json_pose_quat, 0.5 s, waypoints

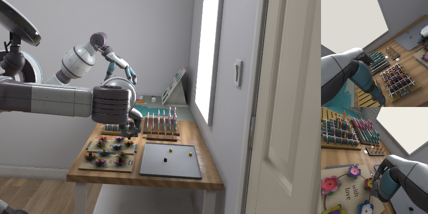R 602 272 52, 0 0 -100, 70 72 0, 0, tips 25 44 133, 27 70 136, 9 55 79. L 501 623 242, 0 0 -100, -100 0 0, 119, tips 21 14 152, 30 -130 154, 6 -130 154. Camera 742 -1548 538, -1 98 -18, 100 2 7
{"right": {"position": [0.602, 0.272, 0.052], "rotation": [0.002, -0.376, -0.927, -0.001], "gripper": 0.000, "thumb": [0.025, 0.044, 0.133], "index": [0.027, 0.070, 0.136], "middle": [0.009, 0.055, 0.079]}, "left": {"position": [0.501, 0.623, 0.242], "rotation": [0.000, 0.707, -0.707, 0.000], "gripper": 0.119, "thumb": [0.021, 0.014, 0.152], "index": [0.030, -0.130, 0.154], "middle": [0.006, -0.130, 0.154]}}

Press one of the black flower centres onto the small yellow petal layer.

{"right": {"position": [0.599, 0.274, 0.046], "rotation": [0.002, -0.378, -0.926, -0.001], "thumb": [0.025, 0.049, 0.131], "index": [0.028, 0.065, 0.133]}}
